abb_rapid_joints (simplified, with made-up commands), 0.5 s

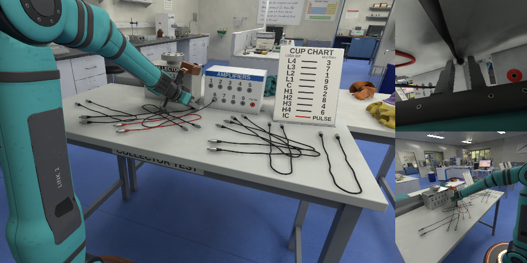R joints -1 1 119 -69 28 87, 765 -82 16, 69 -43 -59, 53 85 0, 24. Camera -182 -386 364, 86 26 -43, 30 -95 3
MoveAbsJ [-1.4,0.5,119.4,-69.2,28.4,87.5], v10, fine, tool0;
g_MoveTo 23.9;

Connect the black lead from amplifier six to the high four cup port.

MoveAbsJ [-1.0,-0.8,118.3,-64.5,27.4,80.9], v40, fine, tool0;
g_MoveTo 0.1;
